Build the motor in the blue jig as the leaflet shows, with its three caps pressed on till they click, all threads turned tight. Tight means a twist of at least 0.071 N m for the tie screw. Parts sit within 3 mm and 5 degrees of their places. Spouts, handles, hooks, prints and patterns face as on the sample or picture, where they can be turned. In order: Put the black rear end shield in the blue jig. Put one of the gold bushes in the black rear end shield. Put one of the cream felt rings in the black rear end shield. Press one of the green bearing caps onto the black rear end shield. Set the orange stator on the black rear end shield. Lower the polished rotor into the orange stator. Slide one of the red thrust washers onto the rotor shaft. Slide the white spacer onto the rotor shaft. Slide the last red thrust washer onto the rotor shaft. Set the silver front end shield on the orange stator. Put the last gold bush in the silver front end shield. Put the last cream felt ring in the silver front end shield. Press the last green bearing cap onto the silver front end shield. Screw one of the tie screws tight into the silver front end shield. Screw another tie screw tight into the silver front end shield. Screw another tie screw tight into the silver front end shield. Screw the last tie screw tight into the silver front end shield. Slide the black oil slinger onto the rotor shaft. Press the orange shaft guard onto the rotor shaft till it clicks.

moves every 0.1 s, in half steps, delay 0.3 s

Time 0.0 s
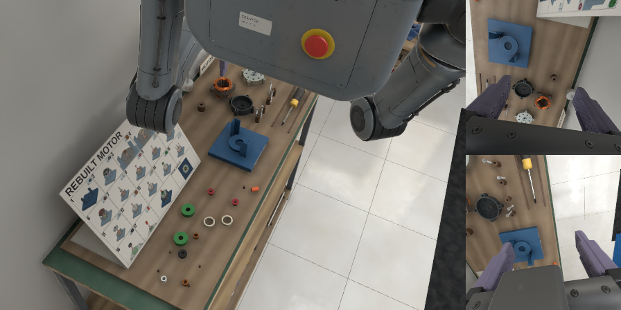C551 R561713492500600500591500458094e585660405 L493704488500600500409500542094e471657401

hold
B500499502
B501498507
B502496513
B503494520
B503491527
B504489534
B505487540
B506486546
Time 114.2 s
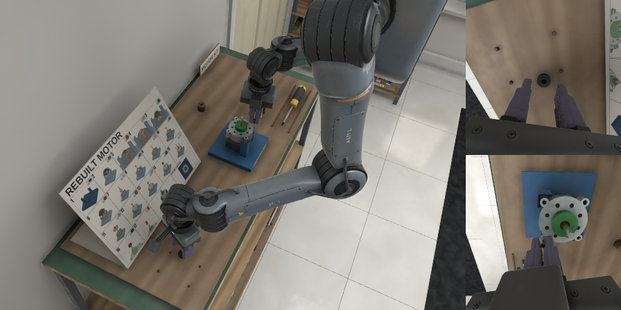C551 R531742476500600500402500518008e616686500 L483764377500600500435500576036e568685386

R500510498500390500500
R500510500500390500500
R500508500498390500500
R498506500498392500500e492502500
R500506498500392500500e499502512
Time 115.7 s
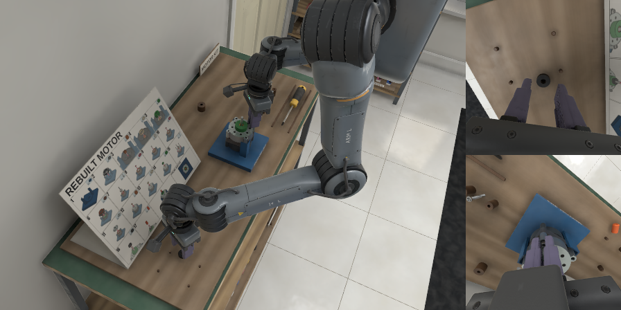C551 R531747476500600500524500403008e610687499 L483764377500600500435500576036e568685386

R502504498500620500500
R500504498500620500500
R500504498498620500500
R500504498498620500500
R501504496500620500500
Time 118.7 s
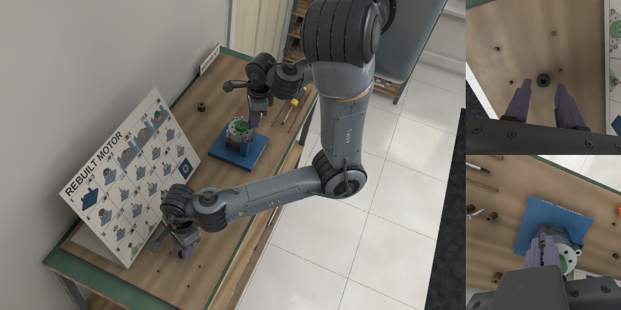C551 R531747476500600500510500400008e603687509 L483764377500600500435500576036e568685386

hold
hold
hold
R500486500500472500500
R500474500500442500500
R499480504500416500500
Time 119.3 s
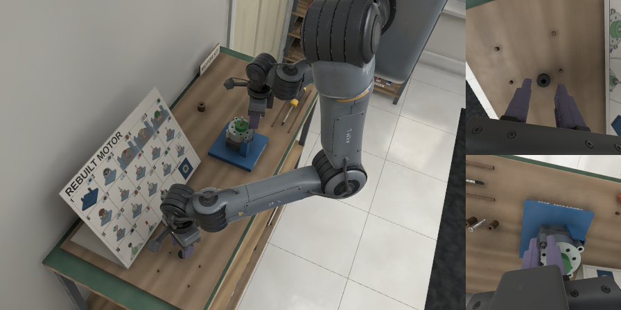C551 R531747476500600500493500400013e604687509 L483764377500600500435500576036e568685386

R500492500500396500500
R501500496500386500500
R500500500500384500500
R500500502500384500500
R500500500500386500500
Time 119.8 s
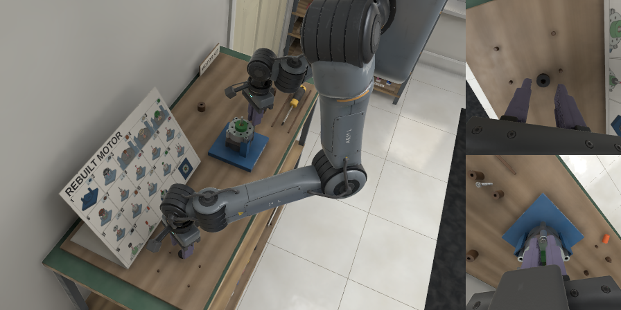C551 R531743476500600500560500420013e605686514 L483764377500600500435500576036e568685386

R500500500500384500500
R500500500500384500500
R500500500498384500500
R500500500498384500500
R498500498500386500500
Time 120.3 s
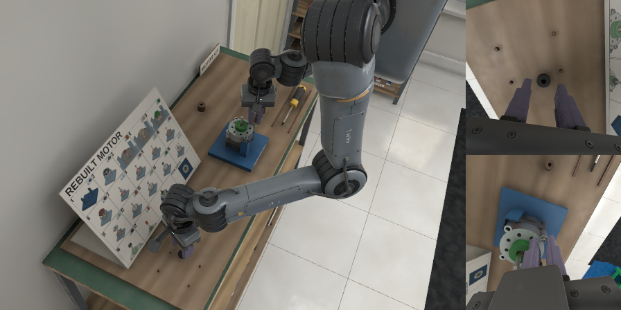C551 R531744476500600501600500507013e611686512 L483764377500600500435500576036e568685386

R500500500500384500500
R500500500500384500500
R500500500500384500500
R500500500500384500500
R500500500500384500500
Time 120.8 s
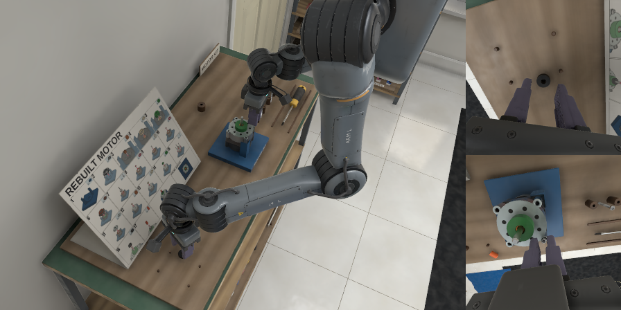C551 R531744476500600500528500596013e615686508 L483764377500600500435500576036e568685386

R500500500500384500500
R500500500500386500500
R500500498500386500500
R500500500500384500500
R500500500500384500500
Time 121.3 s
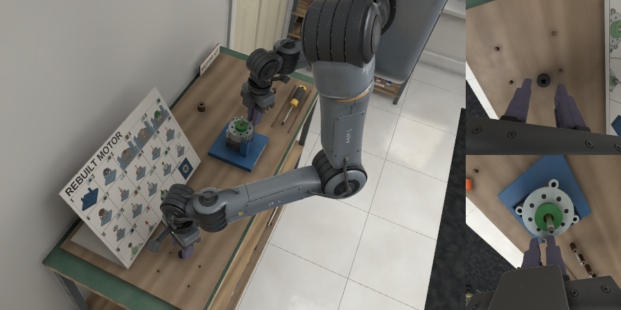C551 R531744476500600500435500576013e616686504 L483764377500600500435500576036e568685386

R500500500500384500500
R500500500500384500500e478500469
R500500500500384500500
R498500500500386500500
R500500500500386500500e491500486
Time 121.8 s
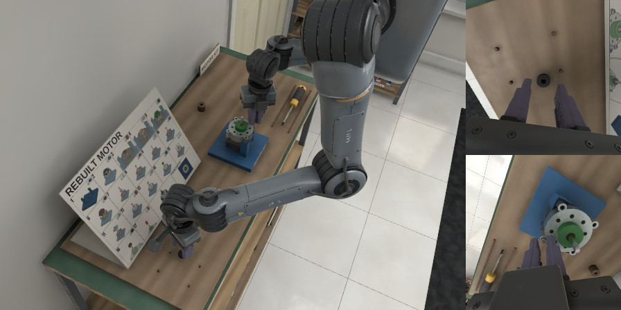C551 R531744476500600500406500466013e614686498 L483764377500600500435500576036e568685386

R500500500500384500500e500500498
R502500500500384500500e502500500
R500502500500384500500e498500500
R500504500500388500500e497502503
R500514500500410500500
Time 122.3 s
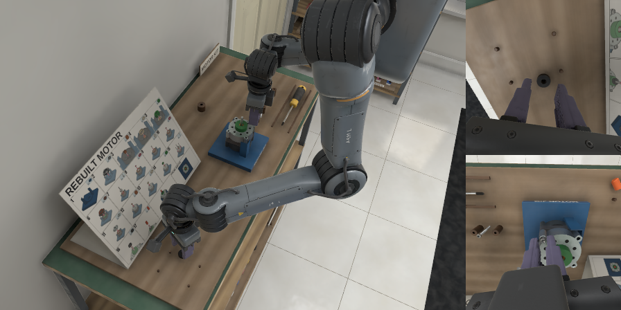C551 R531744476500600500487500401013e610686492 L483764377500600500435500576036e568685386

R500522500500436500494
R500516500500464500500
hold
hold
R500500500
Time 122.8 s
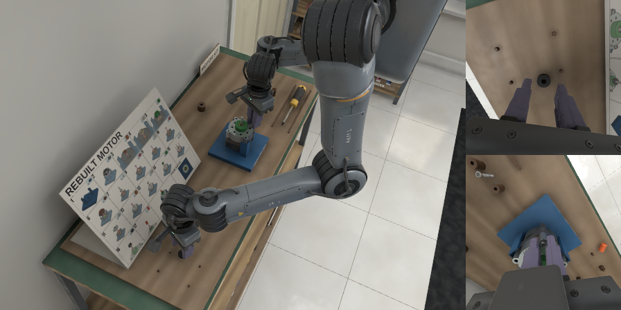C551 R531746476500600500562500421013e607687495 L483764377500600500435500576036e568685386

hold
R500500500500504500497
R500500500500528500500
R500500500500556500500
R500500498500584500500
R500500498500604500500
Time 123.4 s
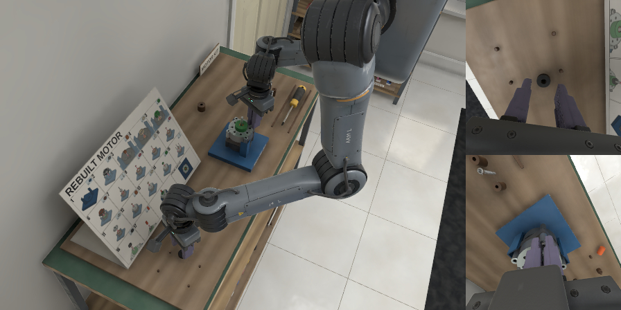C551 R531747476501600500566500425008e607687496 L483764377500600500435500576036e568685386

R500500498500612500500
R500500498500614500500
R500500498500616500500
R500500500500616500500
R500500500500616500500
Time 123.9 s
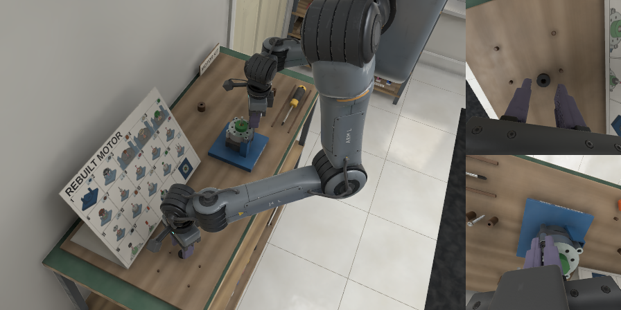C551 R531747476500600500490500401008e611687500 L483764377500600500435500576036e568685386

R500500500500616500500
R500500500500616500500
R500500500500616500500
R500500500500614500500
R500500500500616500500
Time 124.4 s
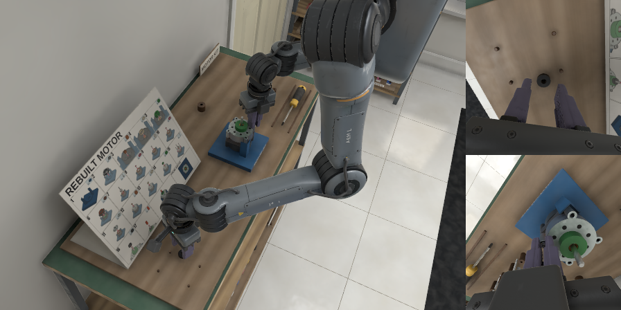C551 R531747476500600500411500454008e615686504 L483764377500600500435500576036e568685386

R500500500500616500500
R498500500500616500500
R500500500500616500500
R500500500500616500500
R500500500498616500500e481504504
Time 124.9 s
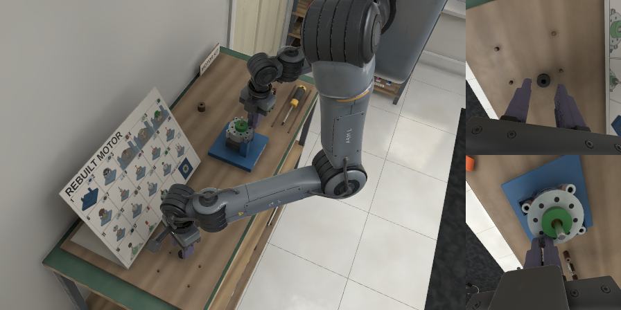C551 R531747476500600500426500567008e616686508 L483764377500600500435500576036e568685386

R500500500498616500500
R500500500500616500500
R500500500500616500500
R500500500500614500500
R500500500500614500500
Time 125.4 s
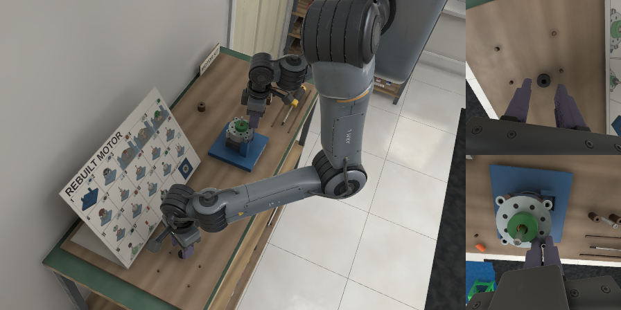C551 R531747476500600500527500596008e611686510 L483764377500600500435500576036e568685386

R500500500500616500500
R500500500500616500500e482500496
R500500500498616500500e497498493
R500500500500616500500e499500496
R500500500500616500500e500500500
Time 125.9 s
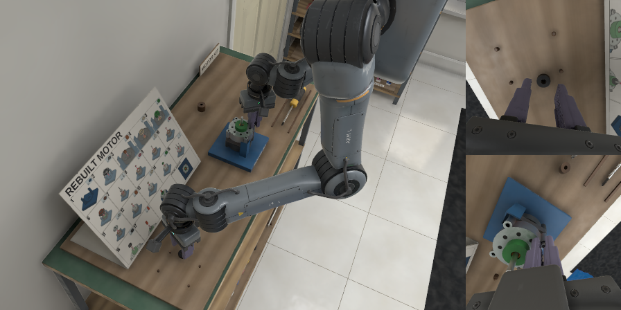C551 R531747476500600501598500520008e604687510 L483764377500600500435500576036e568685386

R500498500500616500500e502500498
R500498500500614500500e502500500
R500498500500610500506e498500500
R500498500500590500500
R500498500500566500500e496500501
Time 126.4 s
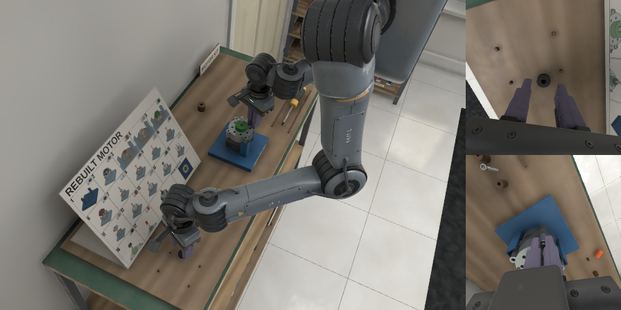C551 R531747476500600500562500421008e604687509 L483764377500600500435500576036e568685386

R500498500500536500500
hold
hold
hold
hold
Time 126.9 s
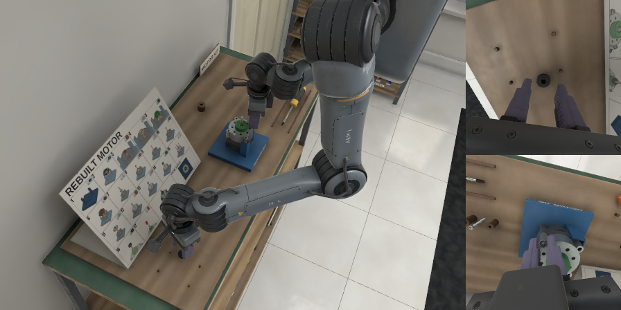C551 R531747476500600500494500400014e603687509 L483764377500600500435500576036e568685386

hold
R500486500500474500500
R500476500500442500500
R500480502500414500500
R500492500500396500500
R500500498500388500500
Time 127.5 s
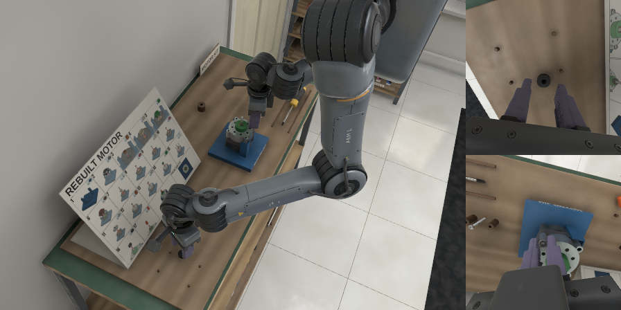C551 R531747476500600500496500400014e603687511 L483764377500600500435500576036e568685386

R500500500500384500500
R500500500498384500500
R500500500498386500500
R500500498500384500500
R500500500500384502500
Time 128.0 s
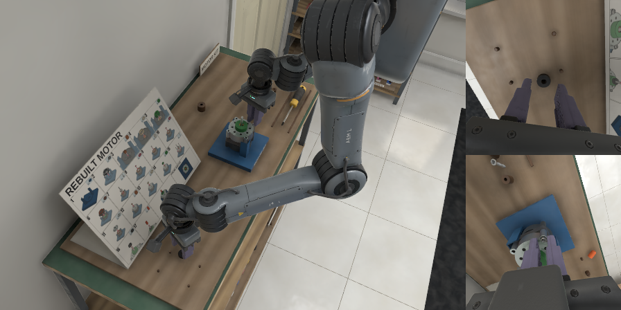C551 R531743476500600501583500445014e607686513 L483764377500600500435500576036e568685386

R500500502500384500500
R500500500500384500500
R498498500498384500500
R500500498498386500500
R500500498500386500500
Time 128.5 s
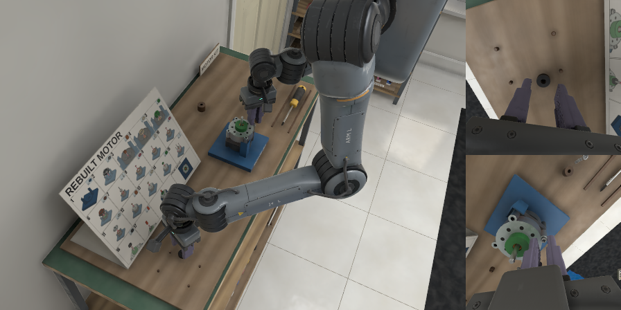C551 R531744476500600501587500549014e613686511 L483764377500600500435500576036e568685386

R500500500500384500500
R500500500500384500500
R500500500500384500500
R500500500500384500500
R500500500500384500500
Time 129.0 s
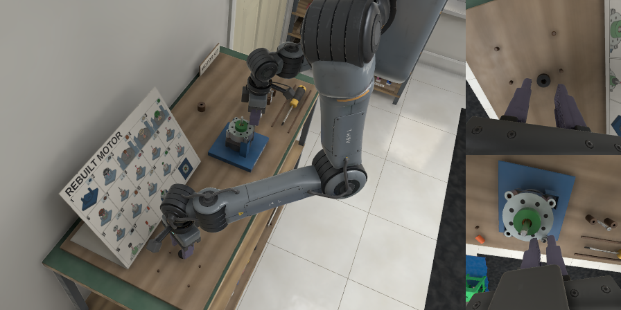C551 R531743476500600500507500600014e616686506 L483764377500600500435500576036e568685386

R500500500500384500500
R500500500500384500500
R500500500500386500500
R500500500500386500500
R500500500500384500500
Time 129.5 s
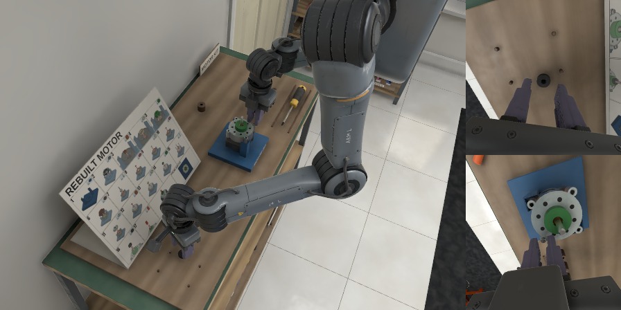C551 R531743476500600500409500541014e615686501 L483764377500600500435500576036e568685386

R500500500500384500500
R500500500500384500500
R500500500500384500500
R500500500500384500500e492500488
R500500500500384500500e502502500
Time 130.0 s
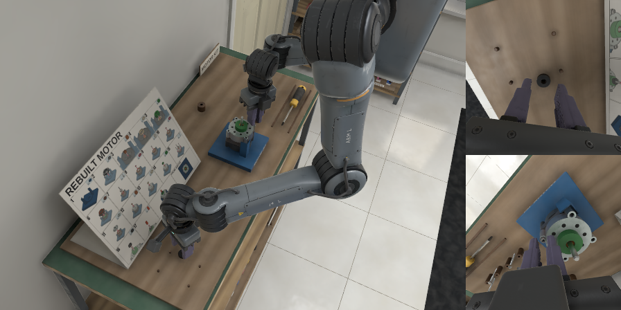C551 R531743476500600500422500437014e612686495 L483764377500600500435500576036e568685386

R502500500500386500500e502502502
R500504500500390500500e497502503
R498516500500410500500
R500524500500434500493
R500516502500464500500
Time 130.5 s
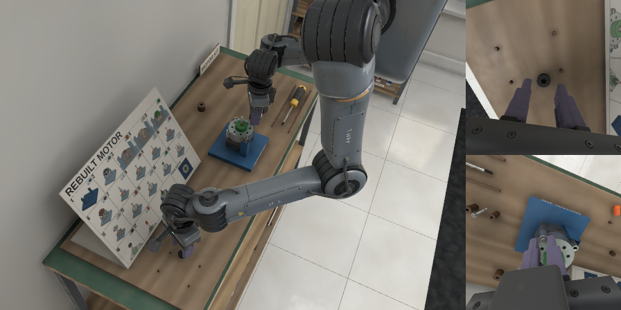C551 R531743476500600500510500400014e610686492 L483764377500600500435500576036e568685386

R500506500
hold
hold
hold
R500500498500504500497
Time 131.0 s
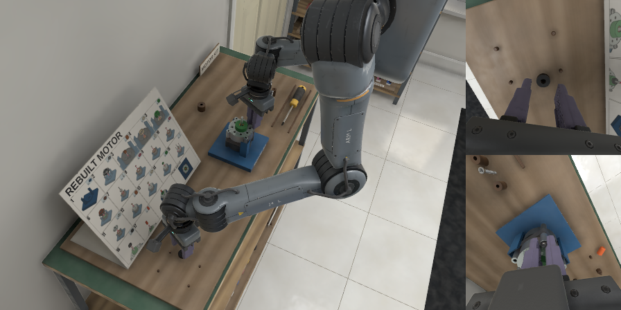C551 R531747476500600500566500425009e607687496 L483764377500600500435500576036e568685386

R500500498500528500500
R500500498500556500500
R500500498500584500500
R500500498500604500500
R500500498500612500500
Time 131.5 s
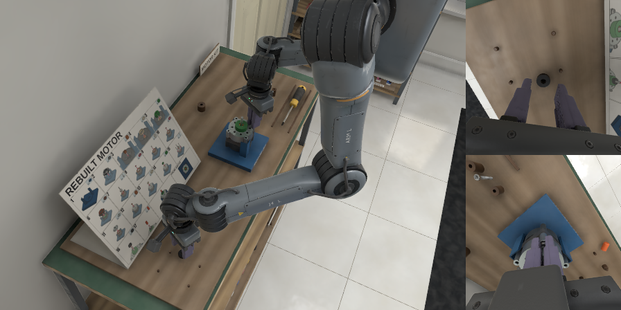C551 R531747476500600500554500416008e607687497 L483764377500600500435500576036e568685386

R500500498500616500500
R500500498500616500500
R500500498500618500500
R500500498500618500500
R500500498500616500500
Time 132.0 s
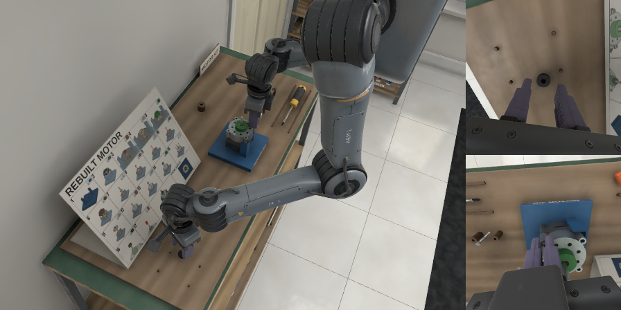C551 R531747476500600500459500409008e612687501 L483764377500600500435500576036e568685386

R500500498500616500500
R498500500500618500500
R498500500500618500500
R498500500500616500500
R498500500500616500500
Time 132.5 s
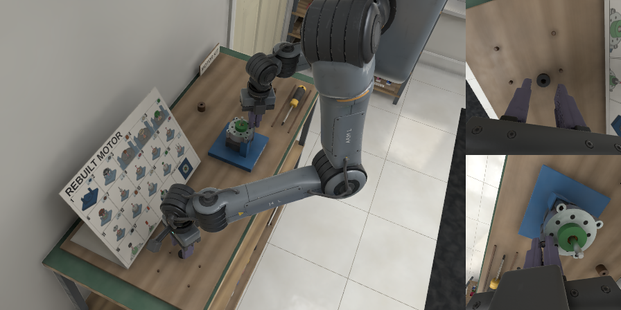C551 R531747476500600500401500485008e616686505 L483764377500600500435500576036e568685386

R498500500500616500500
R498500500500616500500
R498500500500616500500
R498500500500616500500
R498500500500616500500e476502505
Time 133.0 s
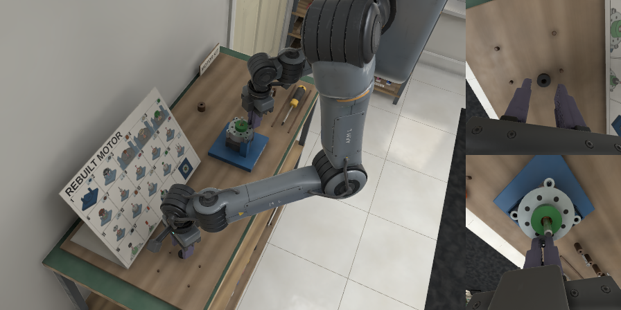C551 R531747476500600500442500582008e615686508 L483764377500600500435500576036e568685386

R498500500500616500500
R498500500500616500500
R498500500500616500500
R498500500500616500500
R498500500500616500500
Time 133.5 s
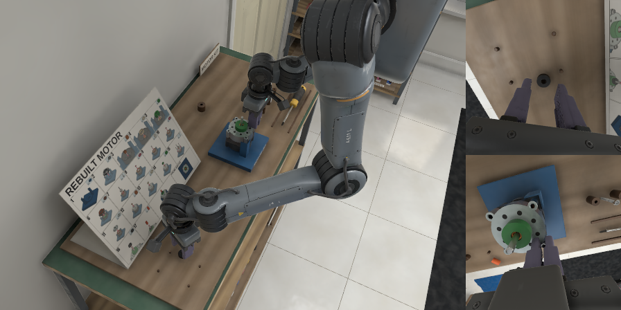C551 R531747476500600500557500582008e611686509 L483764377500600500435500576036e568685386

R500498500500616500500
R500498500500616500500e485500501
R500498500500616500500e500500500
R500498500500616500500e502500500
R500498500500616500500e500500502
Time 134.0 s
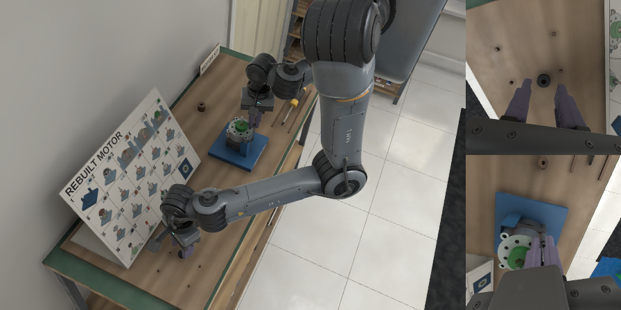C551 R531747476500600500599500486008e604687509 L483764377500600500435500576036e568685386

R500498500500614500500e498500502
R500498500500608500505e498500502
R500498500500588500500
R500498500500566500500e495502503
R500498500500536500500
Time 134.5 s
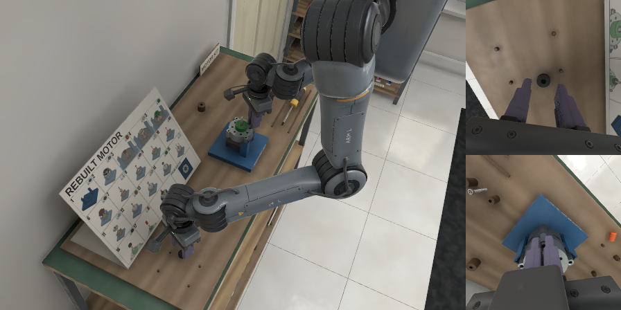C551 R531747476500600500534500406008e604687509 L483764377500600500435500576036e568685386

R500498500500512500500
hold
hold
hold
hold
